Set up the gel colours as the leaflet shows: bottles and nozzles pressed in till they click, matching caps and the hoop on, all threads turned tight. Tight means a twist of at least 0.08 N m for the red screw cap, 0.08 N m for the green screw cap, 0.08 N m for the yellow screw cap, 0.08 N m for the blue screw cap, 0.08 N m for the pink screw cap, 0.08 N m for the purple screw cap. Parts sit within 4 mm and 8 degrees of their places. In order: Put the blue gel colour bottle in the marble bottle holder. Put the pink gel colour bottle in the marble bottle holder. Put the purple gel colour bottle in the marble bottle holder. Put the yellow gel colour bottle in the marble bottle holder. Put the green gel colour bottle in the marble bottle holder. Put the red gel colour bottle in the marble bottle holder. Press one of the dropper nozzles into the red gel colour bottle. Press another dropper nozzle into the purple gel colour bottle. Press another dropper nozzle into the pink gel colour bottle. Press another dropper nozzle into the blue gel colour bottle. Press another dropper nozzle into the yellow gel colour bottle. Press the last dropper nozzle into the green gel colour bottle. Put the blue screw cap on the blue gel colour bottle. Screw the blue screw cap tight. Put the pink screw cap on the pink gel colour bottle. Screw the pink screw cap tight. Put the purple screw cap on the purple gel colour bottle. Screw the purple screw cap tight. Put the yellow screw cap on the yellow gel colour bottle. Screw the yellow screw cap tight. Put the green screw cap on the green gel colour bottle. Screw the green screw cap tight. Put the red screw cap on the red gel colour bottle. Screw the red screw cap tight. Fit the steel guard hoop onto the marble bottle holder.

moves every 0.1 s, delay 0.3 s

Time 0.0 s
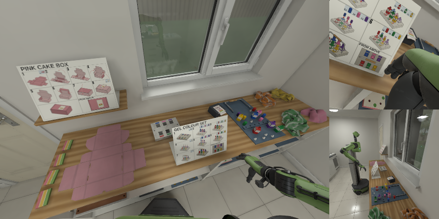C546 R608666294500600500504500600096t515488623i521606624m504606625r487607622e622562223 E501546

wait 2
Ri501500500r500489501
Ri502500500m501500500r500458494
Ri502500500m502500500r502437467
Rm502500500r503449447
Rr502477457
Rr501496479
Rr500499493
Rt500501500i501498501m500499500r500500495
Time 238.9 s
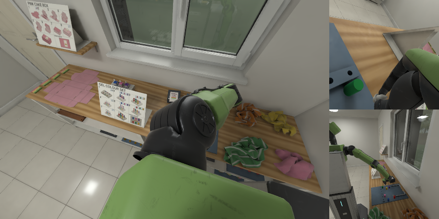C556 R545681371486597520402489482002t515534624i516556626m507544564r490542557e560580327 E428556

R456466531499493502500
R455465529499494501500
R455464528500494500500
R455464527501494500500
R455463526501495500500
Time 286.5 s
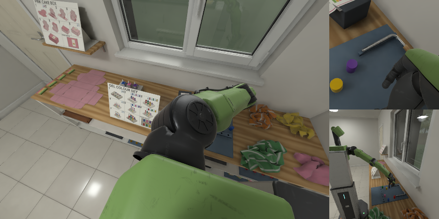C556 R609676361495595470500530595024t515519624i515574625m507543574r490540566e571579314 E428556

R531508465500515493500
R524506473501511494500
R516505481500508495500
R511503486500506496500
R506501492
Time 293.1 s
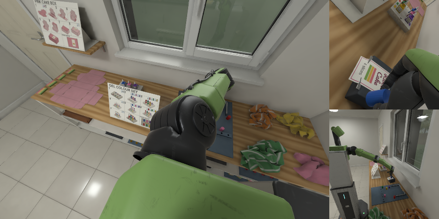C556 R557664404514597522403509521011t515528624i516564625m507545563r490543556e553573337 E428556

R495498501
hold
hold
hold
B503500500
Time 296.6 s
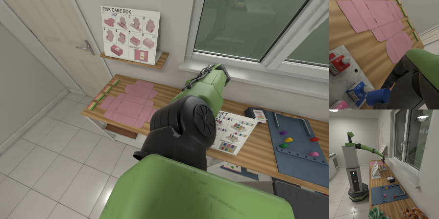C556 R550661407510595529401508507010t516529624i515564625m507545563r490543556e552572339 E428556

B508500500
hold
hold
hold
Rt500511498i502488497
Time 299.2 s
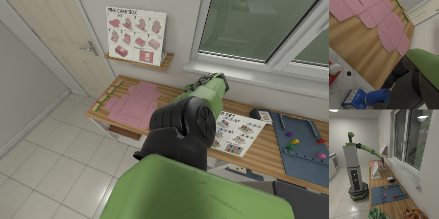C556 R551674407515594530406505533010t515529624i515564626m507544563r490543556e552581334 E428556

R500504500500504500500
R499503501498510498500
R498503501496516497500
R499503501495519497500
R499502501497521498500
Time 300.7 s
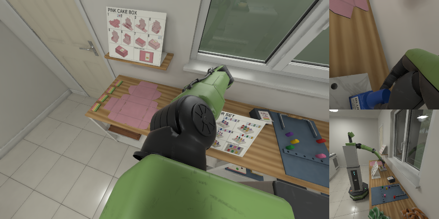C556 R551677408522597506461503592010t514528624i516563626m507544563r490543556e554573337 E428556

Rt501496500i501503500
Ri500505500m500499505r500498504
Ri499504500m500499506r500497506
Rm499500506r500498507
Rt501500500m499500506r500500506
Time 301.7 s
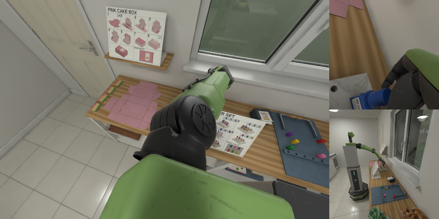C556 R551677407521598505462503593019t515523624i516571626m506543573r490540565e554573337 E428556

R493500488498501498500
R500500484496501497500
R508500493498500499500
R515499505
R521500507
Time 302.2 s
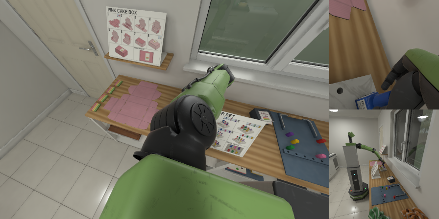C556 R548677404523597503463505593019t515523624i516571626m506543574r490540566e554569338 E428556

R523500506501501500500i499496499
R510500517505500502500i499492499
R494500526509499504500i500493499
R483500517506500502500i500499500
R482500499500500500500
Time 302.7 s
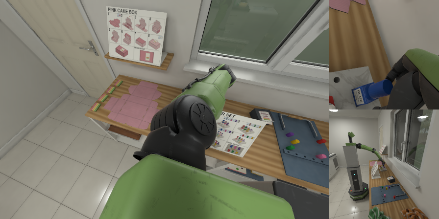C556 R556677406522597503463506593020t515523624i515572626m506543574r490540566e555574335 E428556

R480500493t501501500
R478500492t504504500
R489499483496501498500t506508500
R504499474493501496500t505510499
R516500483494501497500t502504500
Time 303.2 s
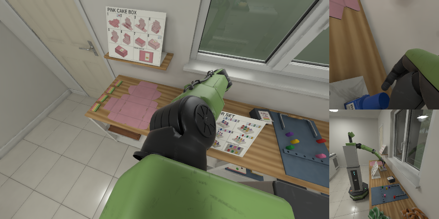C556 R548678410520598509462499593025t511516625i515570625m506543574r490540566e552575337 E428556

R518499500498500500500t499500500
R522499507
R525500504t499498500
R518501500i499494499
R508500498i500493499
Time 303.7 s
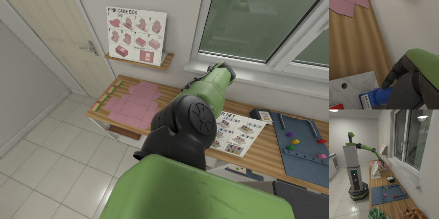C556 R551677405522597502462506592019t516525624i516574626m506543574r490540566e555571337 E428556

R500499499i500498500
hold
R498500503501500500500
R493500516505500502500i501500500
R486499527509499503500i500500499
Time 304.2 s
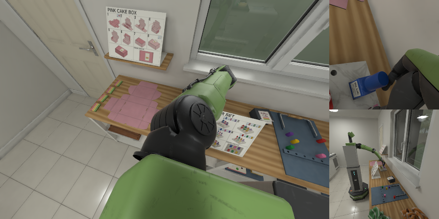C556 R557677405522597502463507593018t515523624i515570625m506543574r490540566e555572336 E428556

R482500517i499500500
R482501499500500501500i499500500
R479500492
R478499492t505504500
R489499483496500498500t506508500
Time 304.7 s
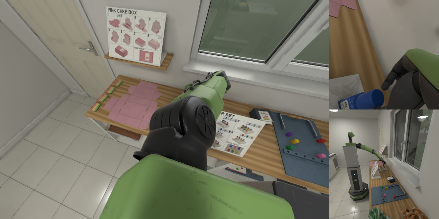C556 R552677412520597510462498592021t512521624i515570625m506543574r490540566e553576336 E428556

R505499474493501495500t505510499
R516500482494501497500t501504499
R519500499498500500500t499500500
R521499506i500499500
R523500507501501500500t499498500
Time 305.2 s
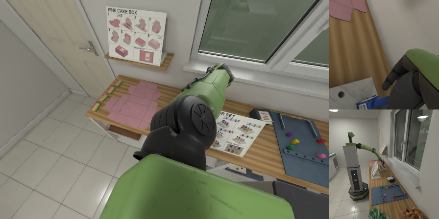C556 R548677403524597502463507593017t517525624i515571625m506543574r490540566e554569338 E428556

R511501517505501502500i500493499
R495500526509500503500i501493499
R483499516506499502500i500498500
R481500499500499500500
R479500493i499501500
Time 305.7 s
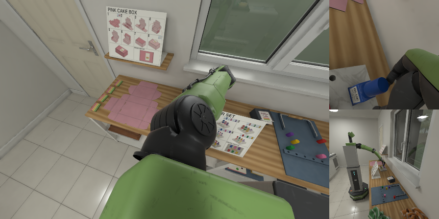C556 R555677409520598507463501593018t515523624i515571625m506543574r490540566e553577335 E428556

R478500492i500501500
R489499483496501499500t507507500
R504499474492501496500t506510500
R516500483494501497500t502504500
R518500500499500500500t499500500
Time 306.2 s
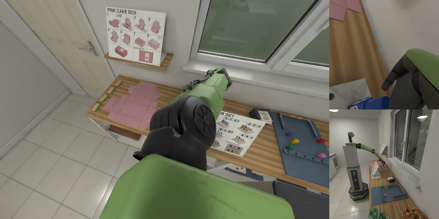C556 R546677409520598508462500592024t513518624i515570625m506543574r490540566e552573338 E428556

R521499506
R523500506i499497500
R511500516505500502500i499493499
R495500526509500503500i500493499
R483500516506500502500i500498500
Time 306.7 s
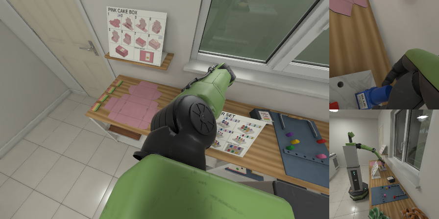C556 R554677405523597502462506592021t516524624i515576626m506543574r490540566e555572337 E428556

R481500499500500500500
R479500493i500501500
R478500493
R489499483496501499500t506507500
R504499474492501496500t505509499
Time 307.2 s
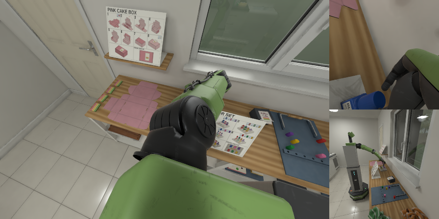C556 R550677410520598509462500593022t511519625i515570626m506543574r490540566e553575336 E428556

R516500483t501504499
R518500500499500500500t499500500
R521499507
R523500506
R512500516505500502500i500494499
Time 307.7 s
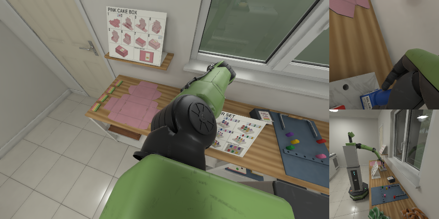C556 R549677403523597502463507592017t516525624i516572626m506543574r490540566e554570338 E428556

R495500526509500503500i500493499
R483500517506500502500i500498500
R480500499500500500500
R479500493i500501500
R478500494499500501500t506502500
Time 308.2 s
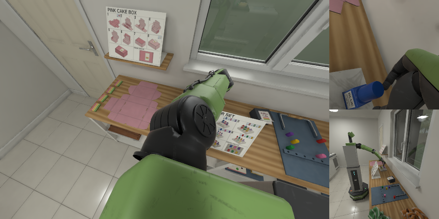C556 R553677412520598510463498593018t515523625i515569625m506543574r490540566e552577336 E428556

R488498491498500500500t510505500
R500498489496500499500t511509499
R510500493t505508499
R513502499t500501500
R509501501t498499500
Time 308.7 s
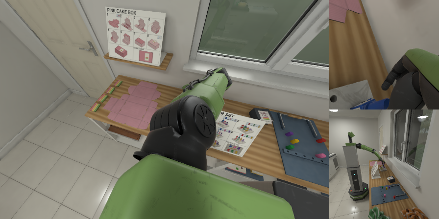C556 R547677409520598507462501593021t515521625i515570625m506543574r490540566e553573338 E428556

R504500500t497498500
Rt498499500
hold
hold
hold
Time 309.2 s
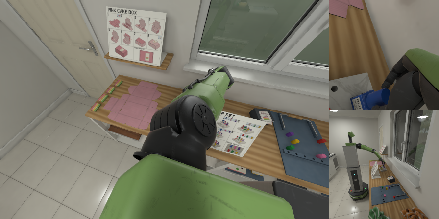C556 R551678407521598506462503593018t516524624i515570625m506543574r490540566e554573337 E428556

hold
hold
hold
Rt500504500i500493500
Ri500491500
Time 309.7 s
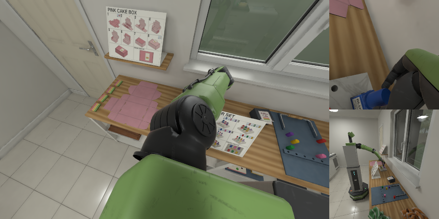C556 R551678407521598506462503593018t515523624i515570625m506543574r490540566e554573337 E428556

Rt500504500i500496500
Rt500504500
Rt500499500i500499500
Rt500505499i501492498m500500499
Rt501512497i502485496m500500497r500500497
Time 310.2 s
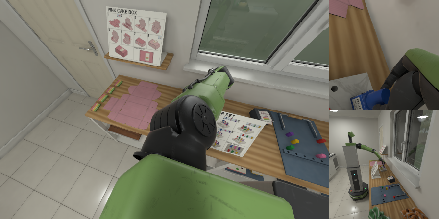C556 R551677407521598506462503593012t515527624i515566625m506543574r490540566e554573337 E428556

Rt501518495i503481494
R501500500500507505500m500500497r500500497
R503499500499520514500i503482494m500500497r500500497
R504499500498530520500t502518495m500500497
R504500500499534521500m500500497r500500497
R504500500500531518500t506517495m500500497r500501497
R503500499501525513500
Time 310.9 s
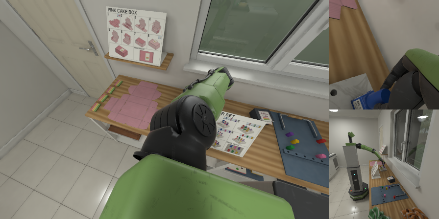C556 R551678408513599503474501597010t514528624i516563625m506543570r490540562e554574336 E428556

R502501499502523512500t509518495m500500497r500501498
R502501498502528515500
R502501498504533518500t510518495m500501498r500501498
R502502498505534518500
R500501498505526514500t513518495i501483494m500501499r500501499
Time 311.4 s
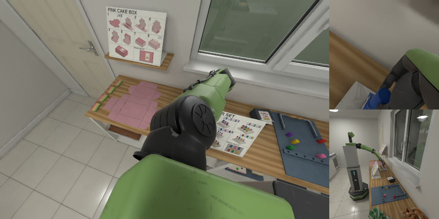C556 R551678408482598506529500596009t510529624i517563625m506544565r490542557e556575335 E428556

R498501499503513507500
hold
hold
hold
Rt507509498i501492498
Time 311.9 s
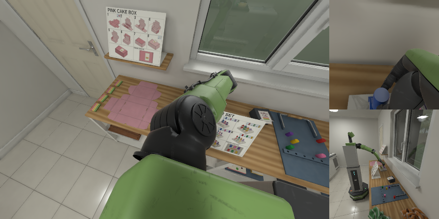C556 R551678408466591523565504576010t511528624i516562625m506545563r490543556e557575334 E428556

Rt499500500i500499500
Rt500499500i500501500
Rt500498500i500503500
Rt501497500i500504500
Rt502495500i500505500m500500502r500499502
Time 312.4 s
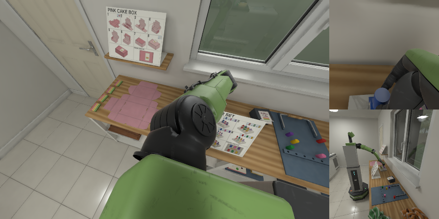C556 R551678408466591524565504576012t510527624i516563626m506545563r490543556e557575334 E428556

Rt503497500m500499506r500499505
Rt503499500i499503500m500498507r500499505
Rt503501500m500499507r500499506
Rm500500502r500499505
Rm500500502r500499504
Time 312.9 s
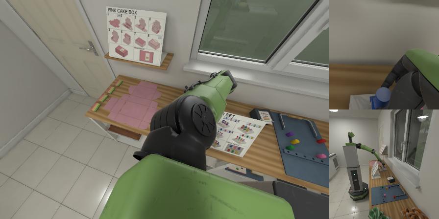C556 R551678407466591523565504576019t512522624i516569625m506544567r490542559e557575333 E428556

Rm500500502
R500499501499493496500
R499499501496481490500m500501502r500500501
R498499502494467483500
R497498503495456477500
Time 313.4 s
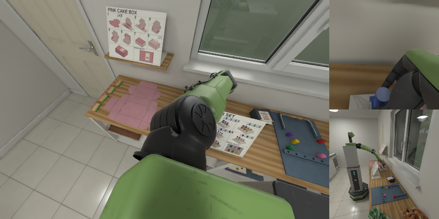C556 R551678407467591523564504577018t515523624i515570626m507543572r490540565e557575333 E428556

R496498502497454475500
R496498501499458477500
R496499499500463478500
R496500499502466478500
R497500499502474482500
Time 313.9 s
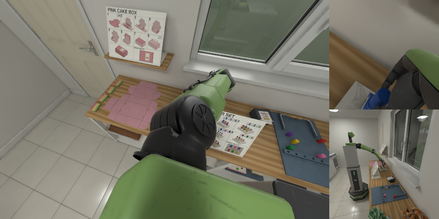C556 R551678407494600501504499600018t515523624i515570626m507544574r490540566e555575335 E428556

R499500499501487490500
R500500499500496497500t500504501i500494500
hold
Rt500504500i500494500
Rt500506500i500495500
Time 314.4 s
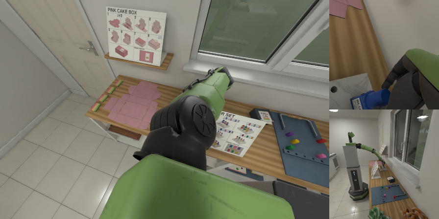C556 R551678407521598506462503593018t515524624i515570626m507544574r490540566e554574336 E428556

Rt501505499i501495499
Rt501512497i502488496m500500498r500500497
Rt502518494i503482493m500500497
Rt502518494i503482494m500500497r500500497
R500499500500507505500t502519494i503481494m500500497r500500497
R502499501499520514500m500500497
R503499501498530520500m500500497r500500497
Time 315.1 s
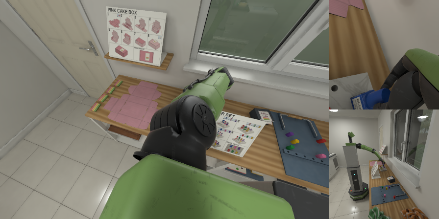C556 R551678407521598506462503592010t515529624i515564625m507544572r490540564e554574336 E428556

R503499500499534521500t504519494m500500497r500501497
R503500500500531518500t506517495i502484495m500500497
R502500499501525513500t509519494i502482494m500500497r500501497
R502500499502524512500t510520494i502483494m500500497
R502500498502528515500t511520494m500500497r500501498
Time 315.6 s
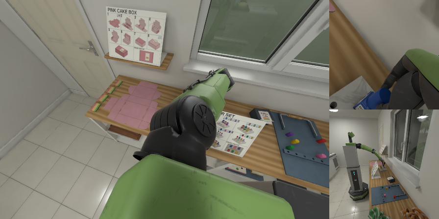C556 R551678408495600501503499600009t510529624i516563625m507544567r490541559e555575335 E428556

R502501498504532518500t513520494m500501498
R500501498505533518500
R498501498505526514500
R497501499503514507500
Rt514518495i502486495r500501499
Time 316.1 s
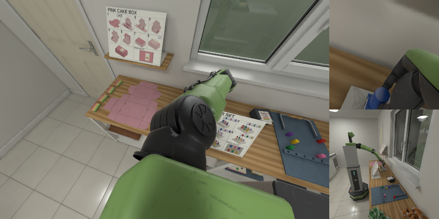C556 R552678408472595515551502586008t509530623i515562625m507545563r490542556e556575334 E428556

R494500502
Rt515518495
Rt508509498i501493498
Rt500499500i500499500r500499501
R495500503t500498500i500501500
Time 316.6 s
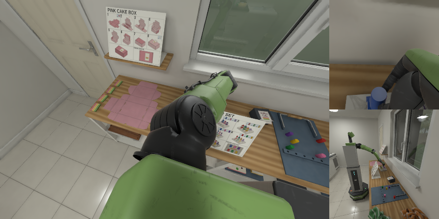C556 R552678407467591524565504576006t509531623i516561625m507545563r490543555e557576334 E428556

R495500502t501497500i500502500
Rt503497500i500503499
Rt505495501i500506500m500500502r500499502
Rt507494501i500507500m500500504r500499505
R501500499t506496501m500500506r500498506
Rm499500506r500499506
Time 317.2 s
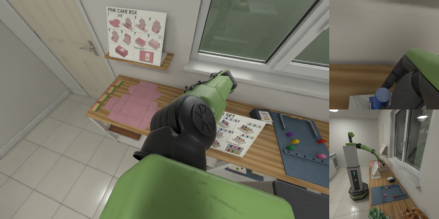C556 R551678407467591524565504576013t508527623i515565625m507545563r490542556e557575333 E428556

Rm499500506r500499505
Rm500499505
Ri500499500
R499495501499498499500
R499489501498495497500
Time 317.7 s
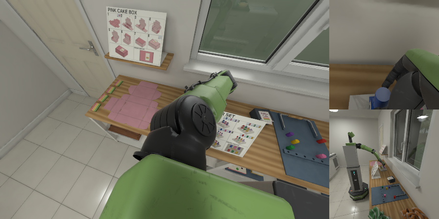C556 R551678407467591524565504576021t514522624i515572625m506545571r490540565e557576333 E428556

R499485502495492497500t501500500
R500486502493490499500
R500489502490489502500
R501490501489490505500
R502489501489490506500t500497500i500503500
